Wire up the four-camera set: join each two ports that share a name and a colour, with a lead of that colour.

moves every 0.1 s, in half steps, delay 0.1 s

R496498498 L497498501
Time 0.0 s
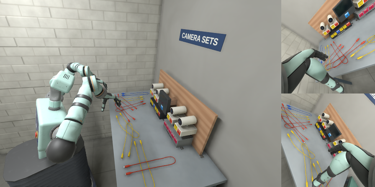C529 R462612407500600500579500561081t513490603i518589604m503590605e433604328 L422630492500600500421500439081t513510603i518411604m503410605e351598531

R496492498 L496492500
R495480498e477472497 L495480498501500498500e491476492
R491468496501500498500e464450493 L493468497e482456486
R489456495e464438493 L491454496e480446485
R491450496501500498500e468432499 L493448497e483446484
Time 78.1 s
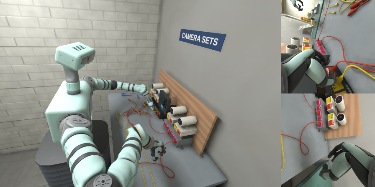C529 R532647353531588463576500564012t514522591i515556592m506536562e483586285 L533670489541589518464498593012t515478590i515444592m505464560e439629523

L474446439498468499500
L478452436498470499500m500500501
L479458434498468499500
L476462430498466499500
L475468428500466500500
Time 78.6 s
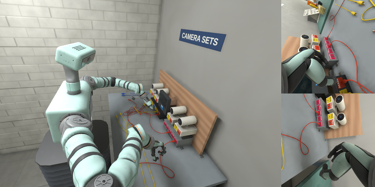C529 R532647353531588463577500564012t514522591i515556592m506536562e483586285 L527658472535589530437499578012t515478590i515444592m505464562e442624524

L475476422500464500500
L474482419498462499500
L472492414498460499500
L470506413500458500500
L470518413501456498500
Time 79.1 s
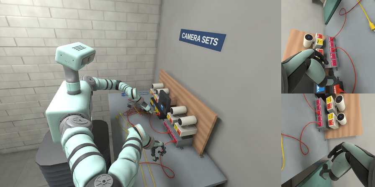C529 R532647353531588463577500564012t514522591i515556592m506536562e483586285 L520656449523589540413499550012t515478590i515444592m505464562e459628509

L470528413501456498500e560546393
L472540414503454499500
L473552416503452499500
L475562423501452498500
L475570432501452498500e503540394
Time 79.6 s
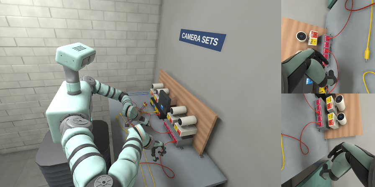C529 R532647352531588463577500564012t514522591i515556592m506536562e483586285 L513669426503588548400499508012t515478590i515444592m505464562e469644477

L480570450501458498500e509506423
L488566468501464498500e515488445
L493554486501472498500e514484463
L496540494498478499500e511486474
L496520498498486499500e507490488
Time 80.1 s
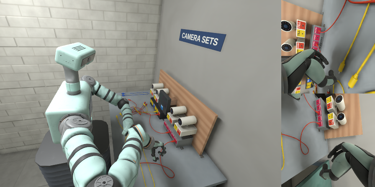C529 R532647353531588463577500564012t514522591i515556592m506536562e483586285 L510686417489587548403500476012t515478590i515444592m505464562e472642463

hold
hold
hold
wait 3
R497496503 L498496504
R496496505
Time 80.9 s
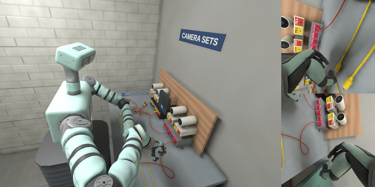C529 R532647353531588463577500564012t514522591i515556592m506536562e483586285 L510687417488587547403500474012t515478590i515444592m505464562e473642462

hold
hold
hold
L496510500500502500500e502496501
L494524499499504502500e504492500
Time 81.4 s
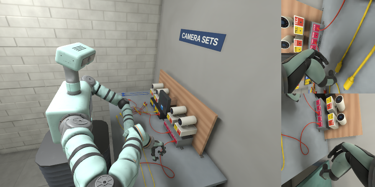C529 R532647353531588463577500564012t514522591i515556592m506536562e484586285 L510688417488587547403500475012t515478590i515444592m505464562e473642462

L496526500e503496499
L497522501498502499500t500497500i500503500
L497516501t500495500i501505500
L495510502500500500500
Li501505500
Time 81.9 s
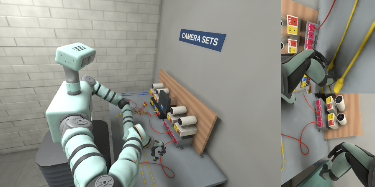C529 R532647353531588463577500564012t514522591i515556592m506536562e484586285 L509695417488587547403500476006t515474590i515447592m505464562e473642462

L497498501i500505500
Lt500499500i500505500
Li500501500
Lt500497498i501505497m500500499
Lt501490495i502510494m500500498
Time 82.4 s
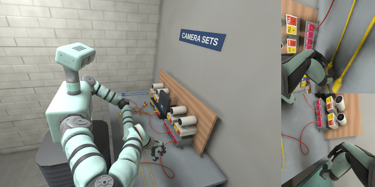C529 R532647353531588463577500564012t514522591i515556592m506536562e484586285 L509695417488587547403500476003t515473590i515451592m505464562e473642462

Lt502486492i503514491m500500497
hold
Lt501488495i502511494m500500497
Lt500493497i501507497
Lt500495498i501505498
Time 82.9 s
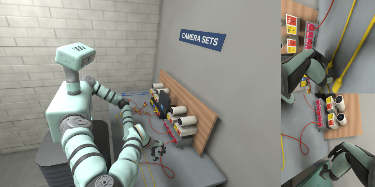C529 R532647353531588463577500564012t514522591i515556592m506536562e484586285 L509695417488587547403500476002t515472590i516452592m505464558e473642462

Lt500498499i500502499m500500501
L497494501t500501500i500500499
L497486501t501502500i500499500
L497478501t500502500i499498500
L497474501t500503500i499497500e509484504
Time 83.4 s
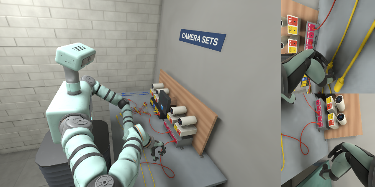C529 R532647353531588463577500564012t514522591i515556592m506536562e484586285 L510692417488587547403500476005t515474590i515451592m505464559e473642462

L497474503t499505500i499493500m500500501e514476504
L497474503t499503500m500500502e514474502
L497476501e513474501
L497482501m500500503
hold
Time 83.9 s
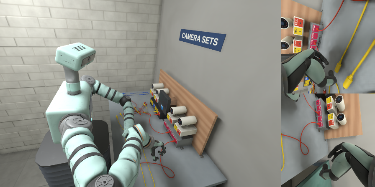C529 R532647353531588463577500564012t514522591i515556592m506536562e484586285 L509687417489587547403500476012t514478590i514444592m505464561e476635463

R497498501
hold
L497500501
L497514501500498500500e501498494
L499528502500496500500e502496490
L499530502e500502491
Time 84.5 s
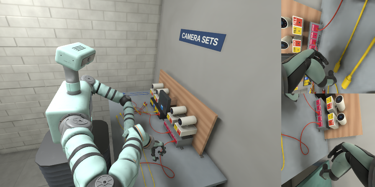C529 R532647353531588463577500564012t514522591i515556592m506536562e484586285 L509690417488587547403500475012t514478590i514444592m505464562e477635462

L497524501t500498500i500503500
L497516501t501495500i501505500
L497510503i501505500
Li501505500
L497500501t500498500i500505500
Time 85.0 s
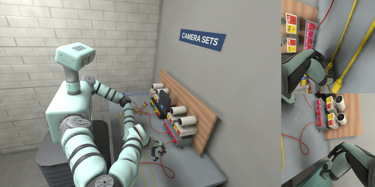C529 R532647353531588463577500564012t514522591i515556592m506536562e484586285 L510695417488587547403500475005t515474590i515448591m505464562e476637461

Li500505500
Lt500502500i501505500
Lt500499499i500502499
Lt501492496i502507496m500500498
Lt501486493i502511493m500500497
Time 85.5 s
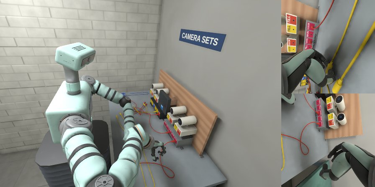C529 R532647353531588463577500564012t514522591i515556592m506536562e484586285 L510695417488587547403500475003t515473590i516452591m505464562e476637461

Lt502486493i503512493
Lt502485493i502514492m500500497
Lm500500497
Lt502488494i503512493
Lt502486493i503514492m500500497
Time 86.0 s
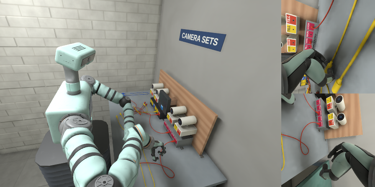C529 R532647353531588463577500564012t514522591i515556592m506536562e484586285 L510695417488587547403500475001t515471589i515452591m505464557e476637461

hold
L497494503m500500497
L497478503
L499456506t502488495i503512493
L501434512500502500500t501493497i501508495m500499498e529432515
L502418520500506500500t501495498i501506497e539398521
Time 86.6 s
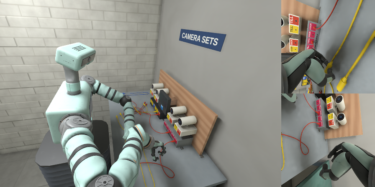C529 R532647353531588463577500564012t514522591i515556592m506536562e484586285 L510689418488587547403500475001t515471590i515453591m505464554e479629464

L506408535500516500500t501493497i501508496e525410548
L511404550498526499500t501491496i502509495m500499500e505440579
L515412565497534501500t501489495i502511493
L518428580497538501500t502488494i503512492
L521442588498538499500t502486493i502513491
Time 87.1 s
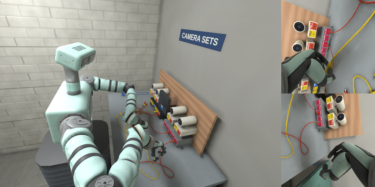C529 R532647353531588463577500564012t514522591i515556592m506536562e484586285 L513666430499588547400500498002t515472590i517453592m505462553e478614487

L523450593498538499500i501514491e439510615
L524460595500538500500
L526470596500538500500
L525480598497538501500
L525490598497538501500
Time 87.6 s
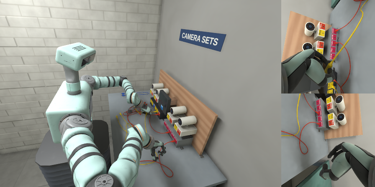C529 R532647353531588463577500564012t514522591i515556592m506536562e483586285 L521655456515589542406500534002t515472589i516453591m505462553e458613516

L524502595497538501500
L523512593497538501500
L522520588498536499500
L521526581500534500500
L519530572499534502500
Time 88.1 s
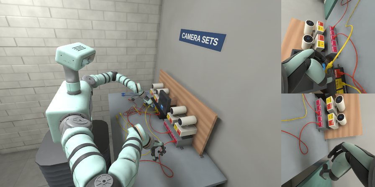C529 R532647353531588463577500564012t514522591i515556592m506536562e483586285 L528659482527590533423500564002t515472590i516453591m505462553e440610528

L518532564497532501500
L516532559498530499500
L515536557500528500500
L514544554500530500500
L511552549500532500500
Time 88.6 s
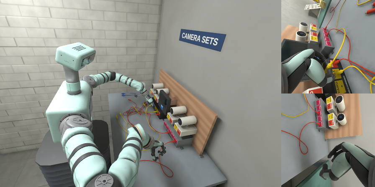C529 R532647353531588463577500564012t514522591i515556592m506536562e483586285 L533669499534591523444500583002t515472590i516453591m505462553e438614528

L510558542500534500500
L509560534501534503500
L504554521501528503500
L500540509500522500500
L498518504t503488495i502512492
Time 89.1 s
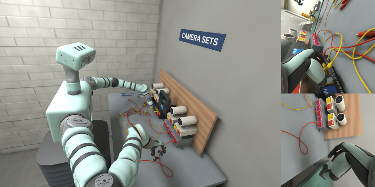C529 R532647353531588463577500564012t514522591i515556592m506536562e483586285 L535685508537592511470500596002t515472590i516453591m505462553e445627521

Lt502493497i501508495m500500499
Lt502495498i501506496
hold
hold
Lm500500501
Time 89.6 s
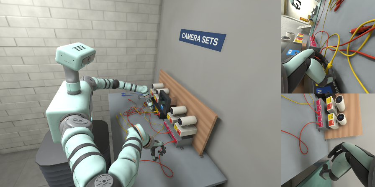C529 R532647353531588463577500564012t514522591i515556592m506536562e483586285 L535687508538592510473500596003t516472590i516453591m505462552e445628520

L499498497
hold
hold
L500496500500502500500
L508496501501506498500
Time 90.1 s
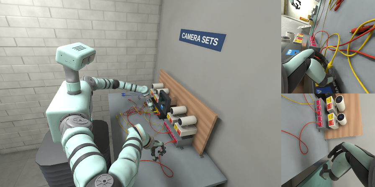C529 R532647353531588463577500564012t514522591i515556592m506536562e483586285 L536687508538592510473500596003t516472590i516453591m505462553e446628520

L515496500502510496500
L513496499
L506496501501502498500
L504496502
L505496502
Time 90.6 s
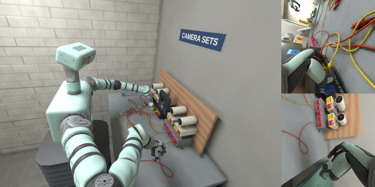C529 R532647353531588463577500564012t514522591i515556592m506536562e483586285 L539687509540591509478500598003t516472590i516453591m505462553e449629517

hold
hold
hold
L502496501
L506498501
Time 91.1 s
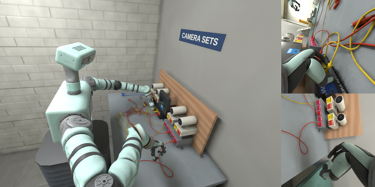C529 R532647353531588463577500564012t514522591i515556592m506536562e483586285 L540687509540591509478500598003t516472590i516453591m505462553e451629516

L508498501t500492497i501508495
L510498502t500491496i501509494
L509498504t500488495i502512493
L511496505t500486494i503513492
L513496506t500485492i503515490
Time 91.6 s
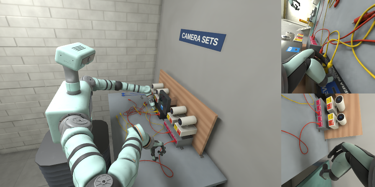C529 R531647353531588463577500564012t514522591i515556592m506536562e483586285 L542687509540591509478500598002t517472590i516453591m505462553e454629514

L513498506t500485492
L513498506
hold
hold
hold
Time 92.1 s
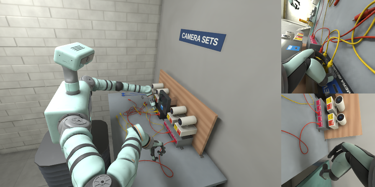C529 R531647353531588463577500564012t514522591i515556592m506536562e484586285 L543687510540591509479500598002t518471589i516452591m505462553e456629512

L505496502500500500500
L500496500t499488494i501512493
L499496497500500500500t499496498i500504498
L499496497t500501500i500499500
L497496497t500501500
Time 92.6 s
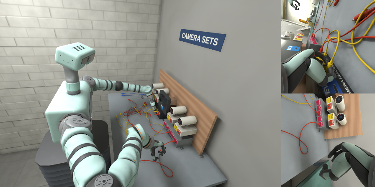C529 R532647353531588463577500564012t514522591i515556592m506536562e484586285 L543687510540591509479500598002t518472589i517453591m505462553e454629513

L496494498t500502500i500498500
L485486495t500502500i500498500
L471476492t499505501i499493500m500500501
L459466489500504500500t498505501m500501504e460480537
L452462485500510500500t497502501i498495501m500502506e458474536
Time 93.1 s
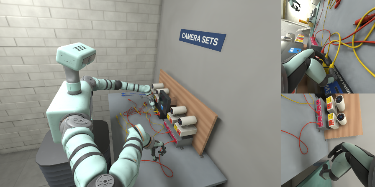C529 R532647353531588463577500564012t514522591i515556592m506536562e483586285 L539683508540591509479499598009t518476590i516447591m505462553e447626520

L456466485499522497500m500501506
L463472486499534497500t498499500i499499500m500500505
L471484487499544497500m500500504
L475494487499552497500
L470496489499558497500
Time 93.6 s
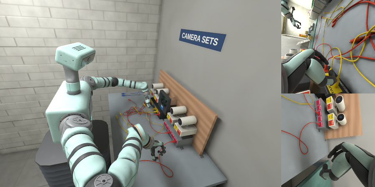C529 R532647353531588463577500564012t514522591i515556592m506536562e483586285 L529677504544590497509499600011t515478591i515444591m505464561e444624522

L458498491499560497500
L440504487497558497500
L424512484497554497500
L428524484499546497500
L445534487498538499500e494510499
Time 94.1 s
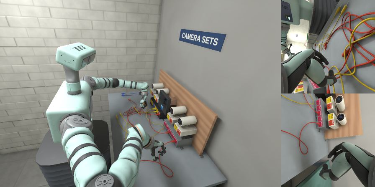C529 R532647353531588463577500564012t514522591i515556592m506536562e483586285 L514679500539588473558499581011t515478590i515444591m505464562e442627523

L466536492498530499500
L482532496498524499500
L492518499
hold
L496498498502500501500
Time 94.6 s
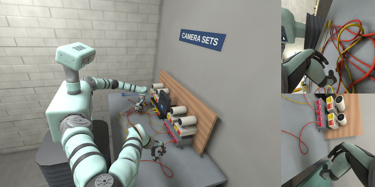C529 R532647353531588463577500564012t514522591i515556592m506536562e483586285 L508687498533587464574500567011t515478590i515444591m505464562e443629521

hold
L499498497
L502502490500502500500
L505508485
L506510481500502500500
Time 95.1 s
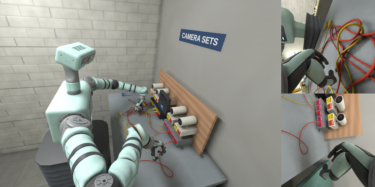C529 R532647353531588463577500564012t514522591i515556592m506536562e483586285 L508688497532588464575500567011t515478590i515444591m505464562e444630520

L505512483
L501512487
L498512495
L498514499
L497514501
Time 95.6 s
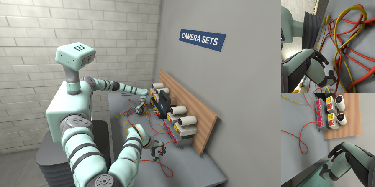C529 R532647353531588463577500564012t514522591i515556592m506536562e483586285 L509692494532588464575500566011t515478590i515444591m505464562e446632518

L494510504
L492506508
L487502514
L484498517i500502500
L490498513i500505500
